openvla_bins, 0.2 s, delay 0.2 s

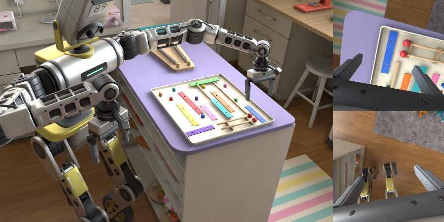R -164 110 1055, -2 82 58, -62 44 -65, 110. L 407 -69 1564, 5 90 44, -91 22 -35, 110. Base. Camera 1719, 2 -82 -58

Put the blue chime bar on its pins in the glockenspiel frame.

128 128 128 128 128 128 255 127 135 133 128 128 128 172 128 128 128
